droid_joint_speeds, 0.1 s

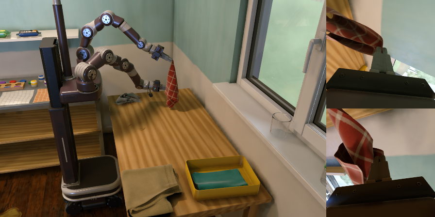R joints -37 66 45 35 61 -64 -30, 639 30 152, 96 -26 -13, 26 97 -2, 2. L joints -19 17 27 89 -4 -16 -85, 626 -14 391, 83 -31 -47, 45 -14 88, 2. Torso joints 743. Base. Camera 109 -1863 1074, 22 85 -49, 97 -24 1

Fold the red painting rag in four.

[-0.05, -0.35, 0.32, 0.27, -0.16, -0.06, 0.18, 1.00, -0.03, 0.02, 0.00, -0.02, 0.22, -0.02, 0.29, 0.99, 0.000, 0.000, 0.000, 0.00]
